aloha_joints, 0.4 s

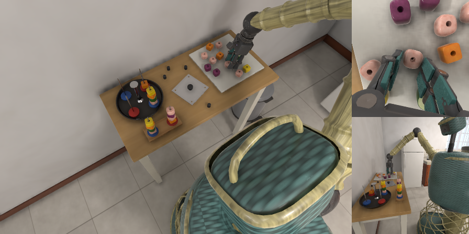R joints 145 22 13 107 -20 -42 107, 720 -219 39, 0 22 -98, 100 -6 -1, 40. Torso joints 467. Base. Camera 50 148 905, 44 -3 -90, -19 -98 -6
[2.534, 0.385, 0.234, 1.868, -0.344, -0.738, 1.874, 0.35, 0.467, 0.000, 0.000, 0.000]

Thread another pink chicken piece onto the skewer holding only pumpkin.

[2.539, 0.382, 0.229, 1.876, -0.345, -0.722, 1.875, 0.25, 0.467, 0.000, 0.000, 0.000]
